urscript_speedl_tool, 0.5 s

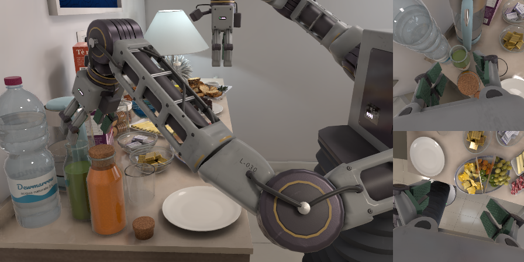R 68 142 911, 0 100 0, 4 0 100, 112. L -241 242 671, -44 82 37, 64 -1 77, 71. Camera 489, 0 35 94, 100 0 0

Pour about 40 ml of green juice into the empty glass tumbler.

speedl(in_tool([-0.001, -0.001, -0.001, 0.00, 0.00, 0.00]), a=5) # right
rq_move(0) # right
speedl(in_tool([0.010, 0.003, 0.006, 0.02, -0.03, 0.00]), a=5) # left
rq_move(94) # left
